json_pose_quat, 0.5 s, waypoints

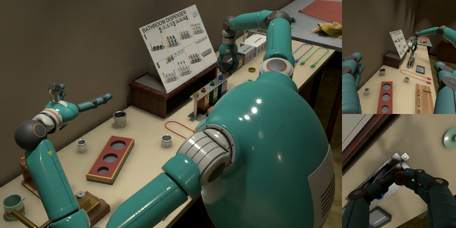R 442 -642 132, 1 -2 -100, -62 -78 1, 15, tips 0 -16 144, 12 16 146, -12 17 146. L 427 259 422, 28 -96 -7, -96 -29 5, 126, tips 0 75 145, 12 -74 147, -12 -74 147. Base. Camera -328 882 969, 49 -68 -54, -81 -59 0
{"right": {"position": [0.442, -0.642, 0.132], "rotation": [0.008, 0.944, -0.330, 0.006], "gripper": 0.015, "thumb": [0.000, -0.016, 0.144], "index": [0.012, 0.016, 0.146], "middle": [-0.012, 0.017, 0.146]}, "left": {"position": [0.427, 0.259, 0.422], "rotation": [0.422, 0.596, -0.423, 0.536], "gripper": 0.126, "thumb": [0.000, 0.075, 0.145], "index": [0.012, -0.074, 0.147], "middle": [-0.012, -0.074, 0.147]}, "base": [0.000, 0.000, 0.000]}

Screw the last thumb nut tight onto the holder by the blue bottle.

{"right": {"position": [0.442, -0.644, 0.131], "rotation": [0.009, 0.615, -0.789, 0.006], "gripper": 0.001, "thumb": [0.000, -0.009, 0.142], "index": [0.012, 0.011, 0.145], "middle": [-0.012, 0.008, 0.143]}}
